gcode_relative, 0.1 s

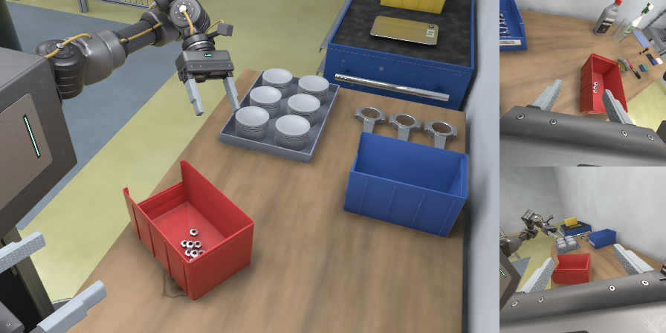R 454 -213 1230, 32 94 -7, 95 -32 6, 110. L 430 291 1128, 54 -60 -59, -59 -77 25, 77. Camera 759 -448 1671, -25 71 -66, 94 34 2

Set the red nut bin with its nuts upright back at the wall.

T1 G91 G1 X-0.3 Y-0.7 Z0.0
T2 G91 G1 X7.8 Y-20.5 Z-7.8 A2.9 B1.1 C0.0 S71.0
